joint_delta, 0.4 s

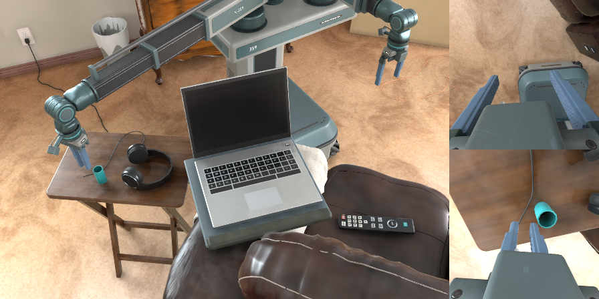R joints 72 199 199 0 -90 164, 301 -928 688, 0 0 -100, 82 57 0, 17. L joints 0 2 23 0 -90 0, 476 172 690, 0 0 -100, 0 -100 0, 80. Torso joints 438. Camera 1334 -925 1734, -61 29 -74, 48 88 -5

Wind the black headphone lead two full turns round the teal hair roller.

R503502502500499551500
